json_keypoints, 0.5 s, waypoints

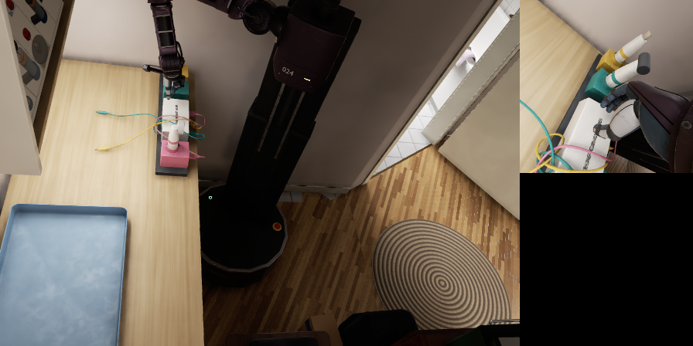R 87 -405 145, 20 12 -97, -96 -19 -22, 30, tips 12 18 104, 20 61 105, 5 61 105, -8 34 55, -18 33 50. Base. Camera 1213 37 1290, -64 -2 -77, -32 92 24
{"arm": {"points": [63.4, -419.9, 261.3, 111.1, -400.7, 150.1, 63.5, -410.1, 139.2], "thumb": [12.5, 18.5, 104.1], "index": [20.0, 60.6, 105.3], "middle": [4.8, 61.1, 105.3], "ring": [-8.4, 33.9, 55.2], "little": [-18.0, 33.1, 50.1]}, "base": [0.0, 0.0, 0.000]}

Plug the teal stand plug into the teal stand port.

{"arm": {"points": [158.1, -583.0, 234.7, 191.3, -577.1, 116.8, 143.4, -590.6, 113.2], "thumb": [12.1, 19.1, 104.1], "ring": [-8.4, 33.9, 54.6], "little": [-17.8, 33.1, 50.3]}, "base": [0.1, 0.1, 0.000]}
